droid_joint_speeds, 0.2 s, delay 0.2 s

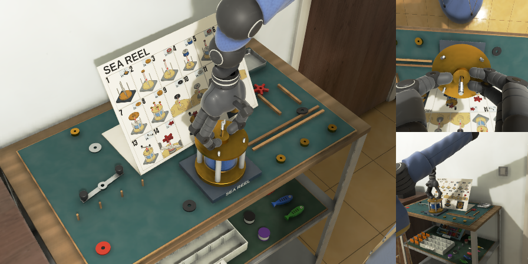R joints 119 25 -116 122 -66 15 104, 621 -46 138, 0 0 -100, 15 99 0, 31, tips 0 -30 159, 15 23 160, -15 23 160. Torso joints 673. Base. Camera 54 594 1039, 49 -49 -72, -70 -72 1

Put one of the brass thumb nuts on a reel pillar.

[0.18, 0.02, 0.05, 0.00, -0.03, 0.21, -0.05, 0.72, 0.000, 0.009, 0.000, 0.000, 0.000, 0.000, 0.000, 0.000, 0.000, 0.009, 0.000, 0.000, 0.00]
